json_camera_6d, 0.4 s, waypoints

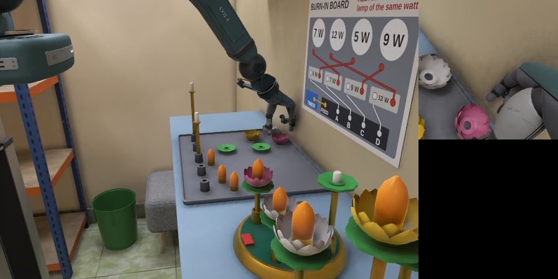R 227 -33 1010, 4 93 36, 93 -17 34, 41, tips 15 8 124, 15 86 126, 6 44 74. Base. Camera 1193, -3 -93 -36
{"arm": {"position": [0.227, -0.033, 1.010], "rotation": [-0.373, -0.323, 0.870, 0.927, -0.166, 0.337], "gripper": 0.041, "thumb": [0.015, 0.008, 0.124], "index": [0.015, 0.086, 0.126], "middle": [0.006, 0.044, 0.074]}, "base": [0.000, 0.000, 0.000]}

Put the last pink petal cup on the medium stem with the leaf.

{"arm": {"position": [0.227, -0.011, 1.018], "rotation": [-0.375, -0.325, 0.868, 0.926, -0.166, 0.338], "gripper": 0.041, "thumb": [0.014, 0.008, 0.124], "index": [0.015, 0.086, 0.126], "middle": [0.006, 0.044, 0.074]}, "base": [0.000, 0.000, 0.000]}
